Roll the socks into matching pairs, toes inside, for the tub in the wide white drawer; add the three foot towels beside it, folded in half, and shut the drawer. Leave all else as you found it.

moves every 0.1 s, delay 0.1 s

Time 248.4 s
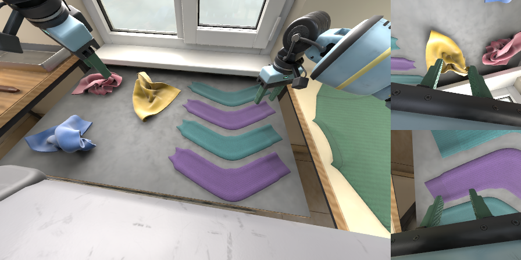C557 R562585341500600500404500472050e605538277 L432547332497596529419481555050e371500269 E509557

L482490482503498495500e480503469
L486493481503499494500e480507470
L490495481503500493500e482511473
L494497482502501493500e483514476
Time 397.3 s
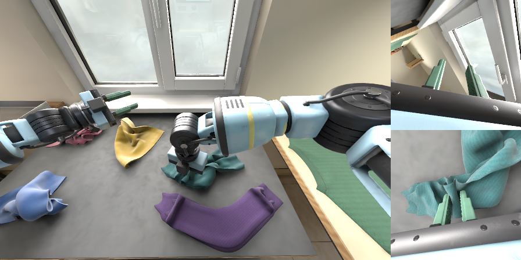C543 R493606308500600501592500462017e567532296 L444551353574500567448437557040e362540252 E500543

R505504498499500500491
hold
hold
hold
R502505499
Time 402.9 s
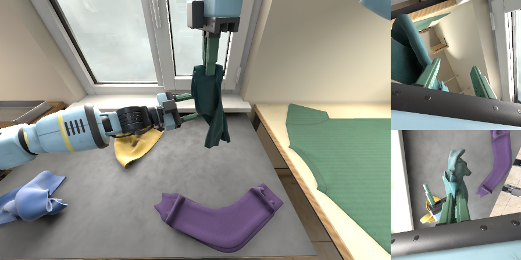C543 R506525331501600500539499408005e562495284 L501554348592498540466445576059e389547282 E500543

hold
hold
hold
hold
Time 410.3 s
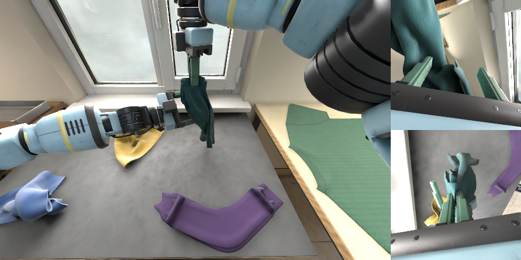C543 R497536342501600499539499408005e545504287 L501554348592498540466445576087e390547282 E500543

hold
R500500500
hold
hold
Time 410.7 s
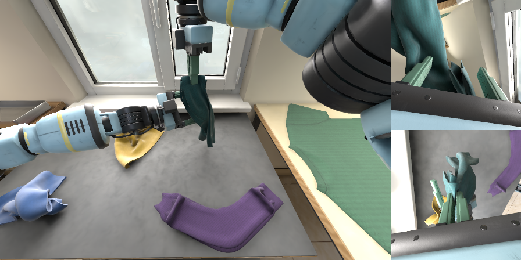C543 R497536342501600499539499408005e544504286 L502554348592498540466445576087e390547282 E500543

hold
hold
hold
hold
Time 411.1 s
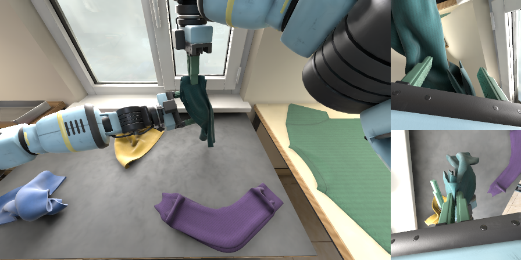C543 R497536342501600499539499408005e544504286 L502554348592498540466445576087e390547282 E500543

hold
hold
hold
L500500500500500500489
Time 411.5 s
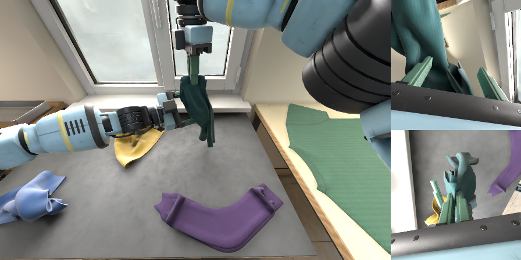C543 R497536342501600499539499408005e544504286 L502554348592498540466445576087e390547282 E500543

R501505500
R501509499 L500500500500500500478
R501508499
R501505499 L500500500500500500468
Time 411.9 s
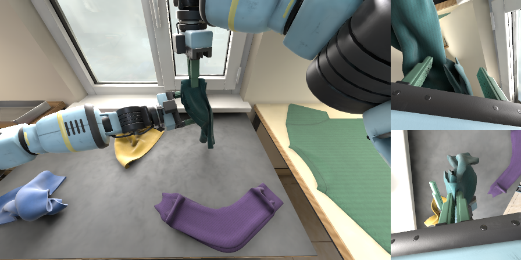C543 R497538342501600500539499408005e546504287 L502554348592498540466445576079e389547282 E500543

hold
R500501499 L500500500500500500486
hold
R501501499 L500500500500500500489
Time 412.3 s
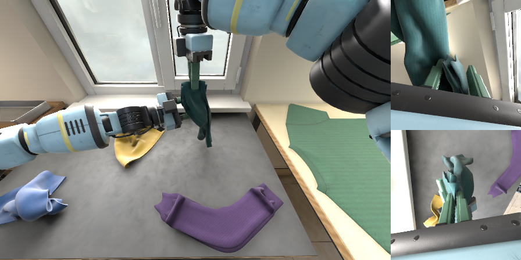C543 R497539342501600500539499408005e548504287 L501554348592498540466445576044e390547282 E500543

R501500499
R500500499
R500500499
L500500500500500500489
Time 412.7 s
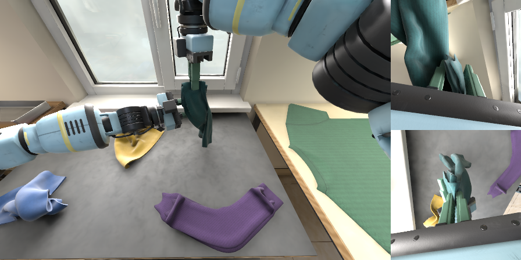C543 R497540341501600500539499408005e549504288 L502554348592498540466445576032e390547282 E500543

hold
R500500499
hold
L500500500500500500489
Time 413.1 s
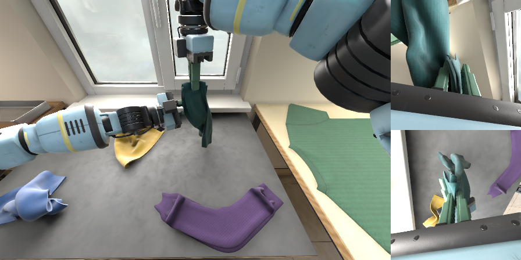C543 R497540341501600500539499408005e549504288 L502554348592498540466445576021e390547282 E500543

hold
hold
hold
R500500499 L500500500500500500489
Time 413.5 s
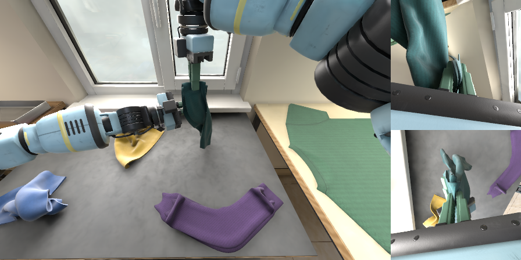C543 R497540341501600500539499408005e549504288 L502554348592498540466445576010e390547282 E500543

hold
hold
hold
hold
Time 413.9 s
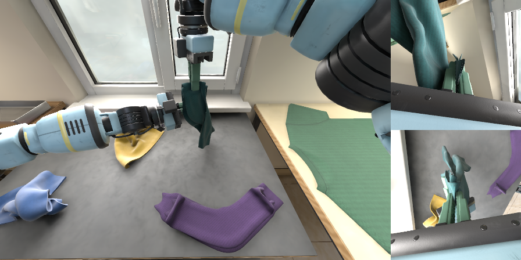C543 R497540341501600500539499408005e549504288 L502554348592498540466445576004e390547282 E500543

hold
hold
hold
hold
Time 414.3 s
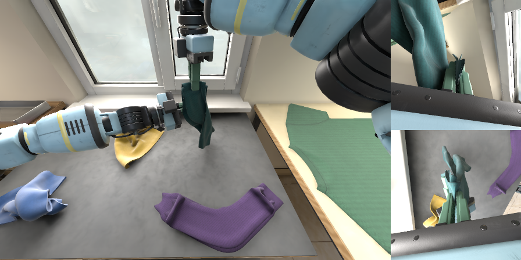C543 R497540341501600500539499408005e549504288 L502554348592498540466445576004e390547282 E500543

hold
hold
hold
hold
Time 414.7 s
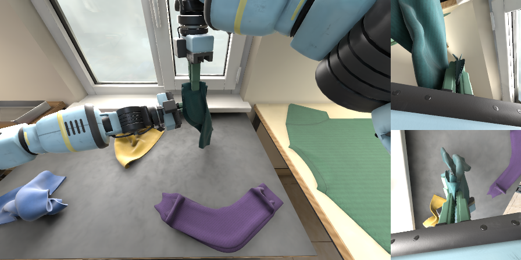C543 R497540341501600500539499408005e549504288 L502554348592498540466445576004e390547282 E500543

hold
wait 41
R502501496
R504502492
R507503486
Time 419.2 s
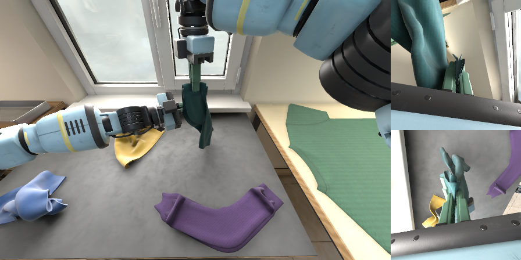C543 R498540340501600500539499408005e551504288 L502554348592498540466445576004e390547282 E500543

R508506482
R508509481
R507510482
R506513484e520499499
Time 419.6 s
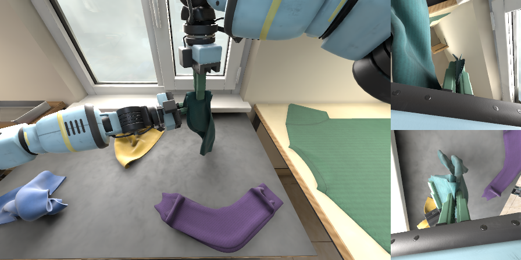C543 R502544331501600500539500408005e564503288 L502554348592498540466445576004e389547282 E500543

R506515485e518500499
R505513489 L500501501499500500500
R503509493
R502504496
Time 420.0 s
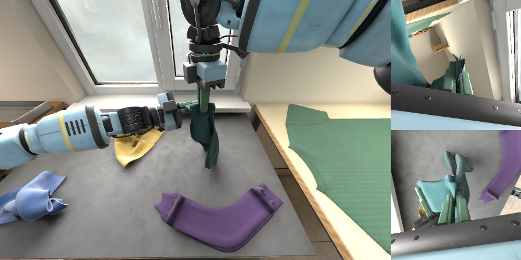C543 R503549327501600501539500408005e569504288 L502554348592498539467445577004e390547282 E500543

hold
hold
hold
R500500500500500500500
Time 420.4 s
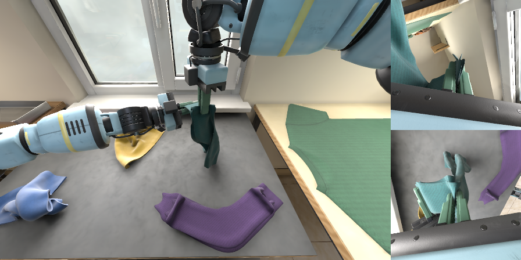C543 R504550327500600501539501408005e570504288 L502554348592498539467445577004e390547282 E500543

hold
hold
hold
R500499498499500500510
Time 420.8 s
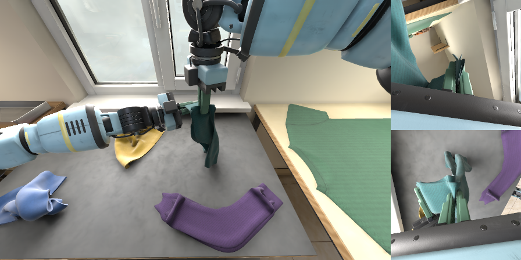C543 R504550327500600502539502408005e570504288 L502554348592498539467445577004e390547282 E500543

R500499497498500499504
R500499496498500499521
L499500501
R500499498499500500525
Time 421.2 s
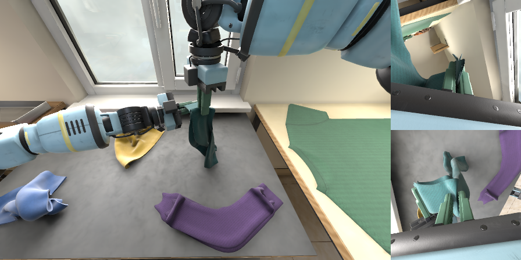C543 R504550326501600500539500408019e570504288 L502554348592499540466445577004e390547282 E500543

R501495498
R504490497500500500509
R508482496
R510476496500500500503
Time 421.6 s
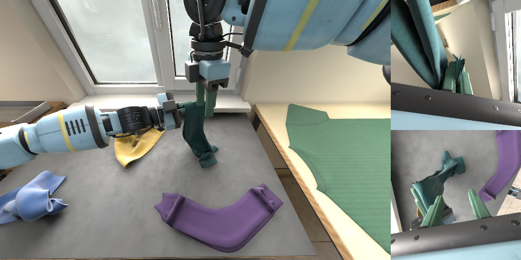C543 R505547325501600500539500408047e571503287 L502554348592499540466445577004e390547282 E500543

R509479498
R506485498
R503492499 L500500500
hold
